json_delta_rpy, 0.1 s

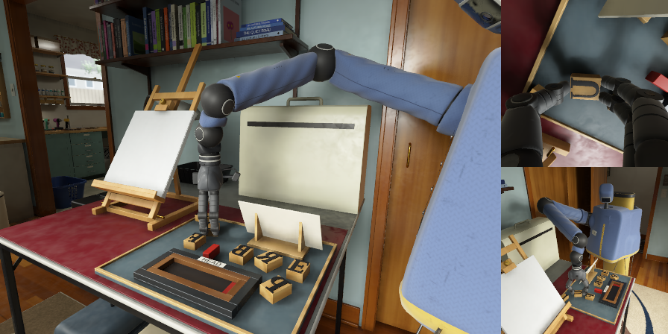R 644 286 41, 0 0 -100, -79 62 0, 48, tips 0 -35 177, 15 36 178, -15 36 178. Base. Camera -9 672 361, 76 -62 -20, -63 -78 0

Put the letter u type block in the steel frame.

{"arm": {"position": {"x": -1.5, "y": 1.3, "z": 7.3}, "rotation": {"roll": 0.3, "pitch": -0.4, "yaw": -0.5}, "grip": 0.21}}
